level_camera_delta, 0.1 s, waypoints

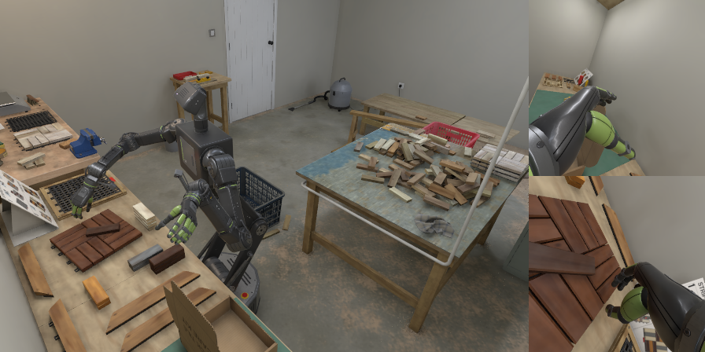R -858 1024 1262, -29 95 10, -33 -1 -94, 36, tips 15 21 125, 24 72 125, 6 73 125, -10 41 65, -22 40 58. L -303 713 792, -64 34 -69, -59 34 73, 96, tips 15 12 123, 21 -106 124, 4 -106 125, -13 -107 122, -28 -104 102. Base. Camera 1126, 1 54 84, 100 -1 0

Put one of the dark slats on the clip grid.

R500500500500499500501t500500500i500500500m500500500r500499501l500499501 L500500500500500500500t500500500i500500500m500500500l500500500 B500500500
